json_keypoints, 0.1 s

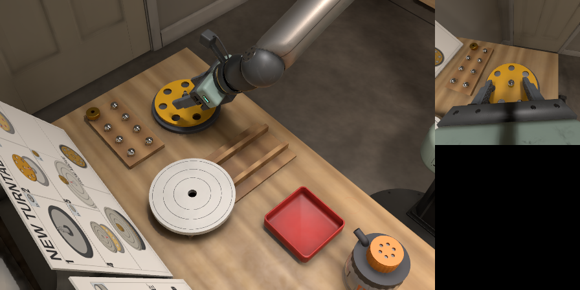R 488 -480 886, 26 -69 -68, -94 -35 0, 66. Base. Camera 894 94 1622, -39 -46 -80, -76 65 0
{"arm": {"points": [456.9, -397.2, 967.2, 527.9, -464.9, 885.9, 447.5, -494.7, 885.8]}, "base": [0.0, 0.0, 0.000]}

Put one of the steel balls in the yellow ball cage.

{"arm": {"points": [490.1, -381.0, 981.4, 561.7, -451.3, 902.8, 481.3, -481.2, 903.2]}, "base": [0.0, -0.1, 0.000]}
